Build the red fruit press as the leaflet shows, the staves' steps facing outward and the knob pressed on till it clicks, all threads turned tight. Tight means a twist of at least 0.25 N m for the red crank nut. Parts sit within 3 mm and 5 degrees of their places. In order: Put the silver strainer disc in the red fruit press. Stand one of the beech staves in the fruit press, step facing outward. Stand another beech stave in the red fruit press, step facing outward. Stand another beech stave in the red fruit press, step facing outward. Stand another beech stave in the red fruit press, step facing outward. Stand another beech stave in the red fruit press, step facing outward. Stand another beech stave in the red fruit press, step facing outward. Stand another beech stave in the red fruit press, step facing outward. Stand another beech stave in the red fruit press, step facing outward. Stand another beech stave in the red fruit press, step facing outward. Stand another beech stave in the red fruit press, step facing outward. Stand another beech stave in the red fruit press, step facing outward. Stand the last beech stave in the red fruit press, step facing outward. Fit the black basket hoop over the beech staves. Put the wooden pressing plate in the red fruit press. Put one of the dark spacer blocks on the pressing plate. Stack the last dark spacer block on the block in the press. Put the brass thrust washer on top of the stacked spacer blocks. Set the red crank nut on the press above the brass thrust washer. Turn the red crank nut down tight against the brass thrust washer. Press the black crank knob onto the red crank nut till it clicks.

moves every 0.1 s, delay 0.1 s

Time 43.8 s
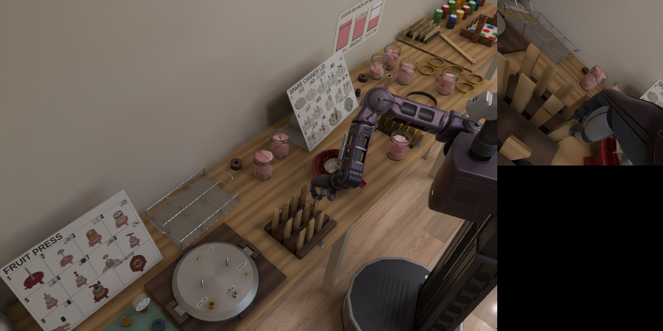C547 R562800488500600500430500571005t513529605i521546606m506547606r492533555l482533550e604717520

R501495500
R501474501500498500500t501506498i500498499r500500498e507478504
R503454503500494500500m500496498r500500498l500500498e515461509
R507456508500485500500e521462520
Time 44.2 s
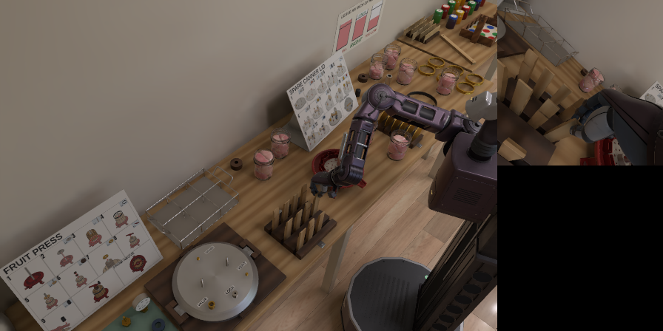C547 R561796488500600500429500571004t513531605i520548605m505547606r492533553l483533548e605714521

R511470512500476500500
R512484516500472500500
R512490517500471500500t499506499m500497499r500501499l500501499
R512492516500471500500e527492536
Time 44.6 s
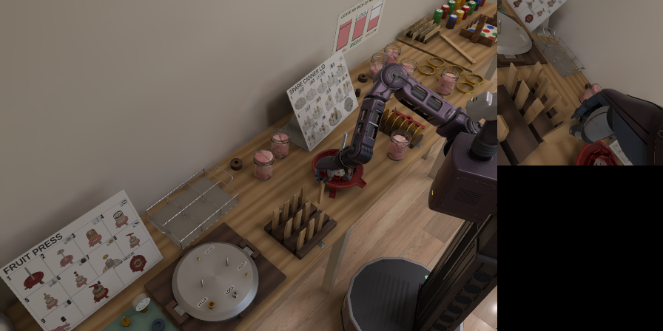C547 R565783493500600500412500548004t513530604i520548605m505546606r492533552l482533547e614703532

R513492516500471500500e529493534
R513492515500471500500e530498534
R512492515500472500500e531507537
R512492516500472500500e532513536
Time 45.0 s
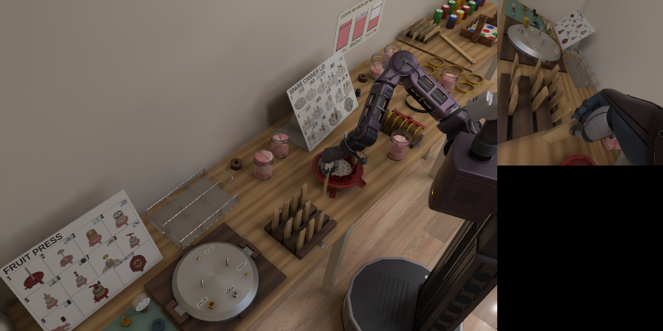C547 R571779500500600500400500503004t513531605i520547605m506546606r492534551l482534546e626700546

R512493516500471499500e532515533
R512493516500471499500e531514528
R511492516500471500500e529515524
R511492516500471500500e526517521
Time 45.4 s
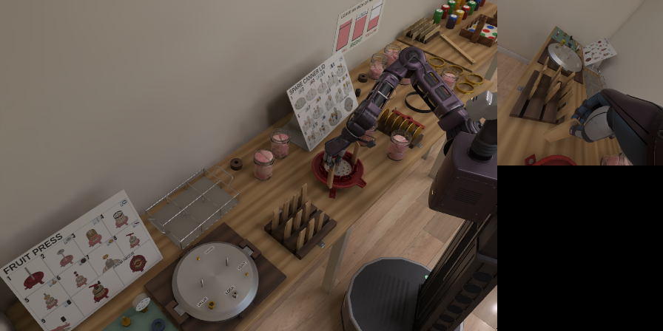C547 R576776507501600500407500464004t513531605i520547605m506546606r492534551l482534546e639706559

R511492516501471500500
R512492515501471500500
R512493515500471500500
R512493515500470500500
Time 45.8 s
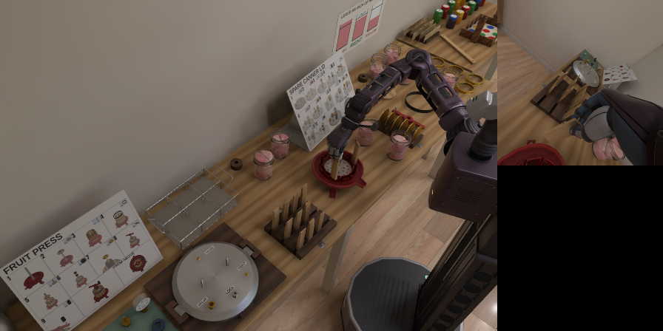C547 R580773513500600500425500434004t513531605i520547605m506546606r492534551l482534546e648712567

R512493515500470500500
R512498515500470500500
R511506514500472500500e499512502
R508520509500482500500
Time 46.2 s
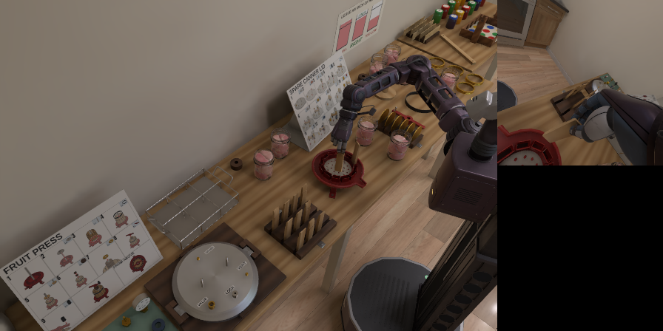C547 R585772521500600500462500407004t513531605i520547605m506546606r492534551l482534546e651720570

R504529503501492500500
R501522500
R500509499
hold
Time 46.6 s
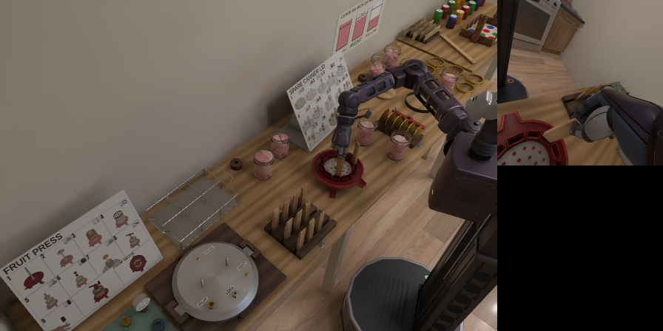C547 R586780523500600500473500404004t513531605i520547605m506546606r492534551l482534546e650725570

Rt501506498m499496498
hold
R499501498500499500500
R496503498500497500500
